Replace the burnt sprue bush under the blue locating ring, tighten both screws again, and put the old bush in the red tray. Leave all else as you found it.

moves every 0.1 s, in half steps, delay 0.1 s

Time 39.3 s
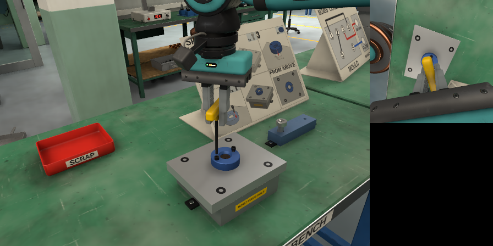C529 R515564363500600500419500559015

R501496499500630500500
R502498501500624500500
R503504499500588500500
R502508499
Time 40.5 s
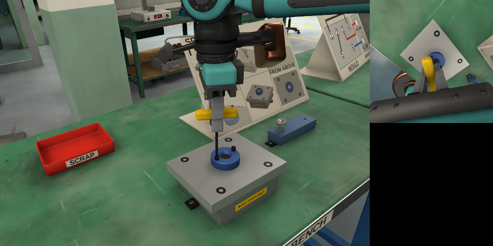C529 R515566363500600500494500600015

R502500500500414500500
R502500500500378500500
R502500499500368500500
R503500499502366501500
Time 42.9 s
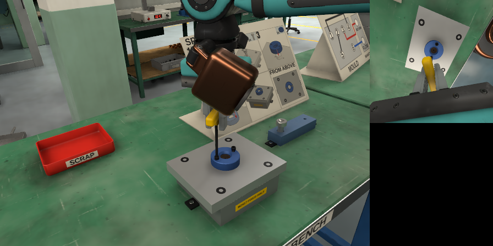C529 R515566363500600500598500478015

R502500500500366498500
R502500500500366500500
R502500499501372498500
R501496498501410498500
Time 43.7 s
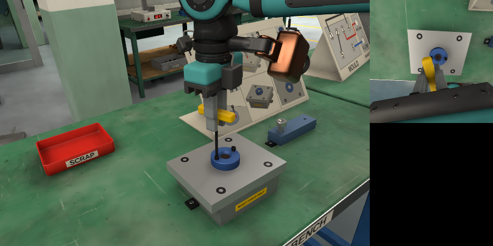C529 R515566363501600500564500576015

R503492500501588502500
R501496499500622500500
R501498498499634502500
R503498499499636502500
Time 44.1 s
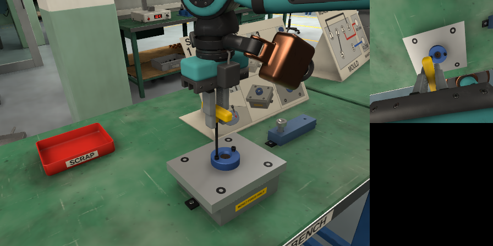C529 R515565363500600501589499545015

R502498500500636502500
R504496500500636502500
R502496500498638502500
R504496499499638503500
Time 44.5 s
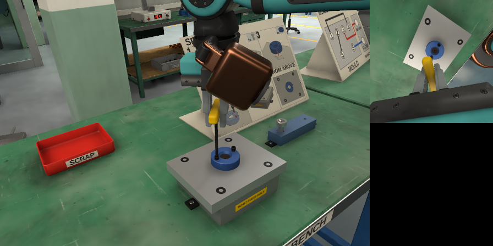C529 R515565363500600500594500466015

R503498498500638500500
R501498499500638500500
R501498498500638500500
R503496499501638503500
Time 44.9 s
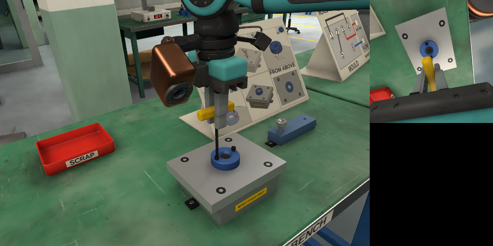C529 R515565363501600500540500408015

R502496498502636502500
R502496500502636500500
R502498500500638500500
R502498499500638500500
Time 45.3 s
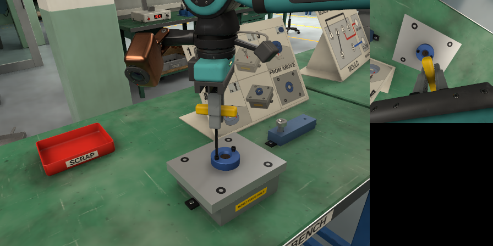C529 R515565363500600500451500413015

R502498499500638500500
R501496499501638499500
R503498499501638498500
R503498499503638499500
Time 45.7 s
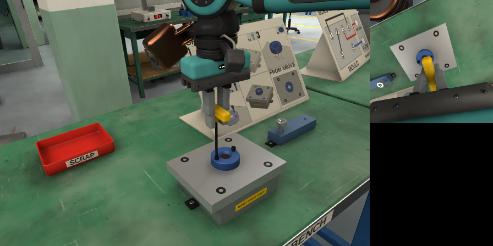C529 R515565363500600499403500476015

R502498498502636500500
R502496500500636500500
R502498499500638500500
R502498499500638500500
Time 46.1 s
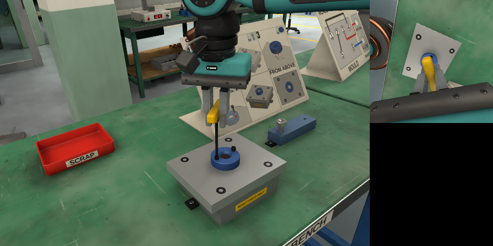C529 R515565363500600500411500545015

R502498499500630500500
R501500498500592500500
R502504501498548499500
R502506501498516499500
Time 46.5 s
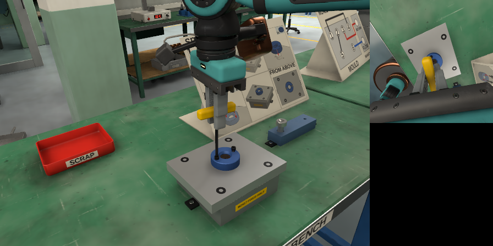C529 R515565363500600501469499595015

R502508501
hold
hold
hold
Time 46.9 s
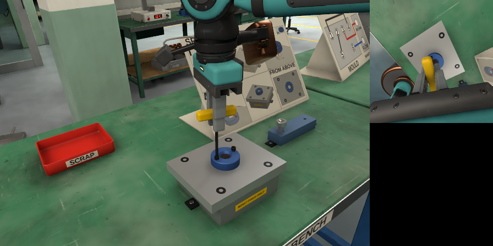C529 R515566363500600500472500596015

R502500499500454500500
R502500499500410500500
R503500499500374500500
R503500499500364500500
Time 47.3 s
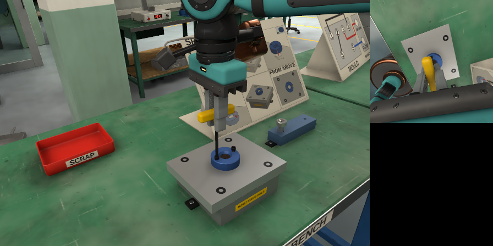C529 R515566363500600500445500583015

R503500500502360501500
R502500499501360502500
R502500499501360502500
R502500499500362500500
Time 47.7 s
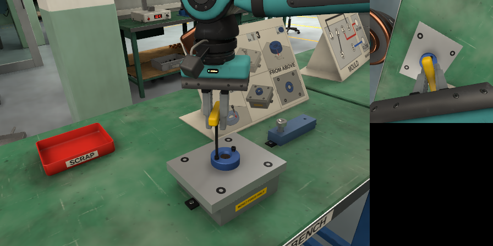C529 R515566363500600500400500507015

R502500500500362500500
R502500500500362500500
R503500499499360502500
R503500499499360502500
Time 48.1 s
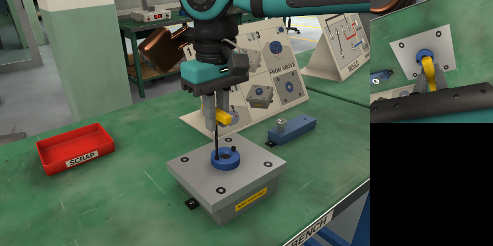C529 R515566363501600500420501440015

R503500500499360501500
R503500500500362500500
R503500501500362500500
R502500500500362500500
